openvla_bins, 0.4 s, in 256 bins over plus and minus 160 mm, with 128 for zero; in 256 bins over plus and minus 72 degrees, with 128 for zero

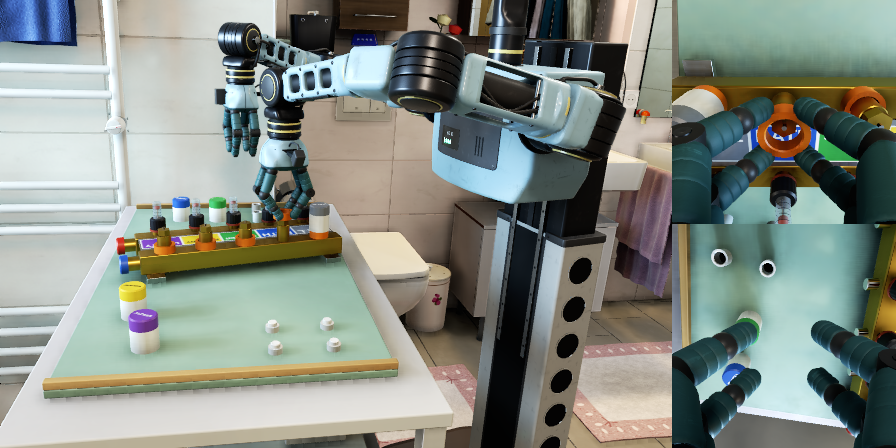R -203 -164 1267, -4 95 31, 38 30 -88, 34, tips 18 -25 131, 19 25 131, -19 25 131, -19 -24 131. L -96 -26 1089, -4 95 31, -93 8 -37, 12, tips 19 14 131, 19 -14 130, -19 -14 130, -19 15 130. Base. Camera 432, 4 -95 -31

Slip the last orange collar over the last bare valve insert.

128 128 128 128 128 128 76 128 128 128 128 128 128 128 128 128 128 128 128 127 145 134 128 128 128 1 128 128 128 128 128 128 128 128 128 128 128 128 128 128 128
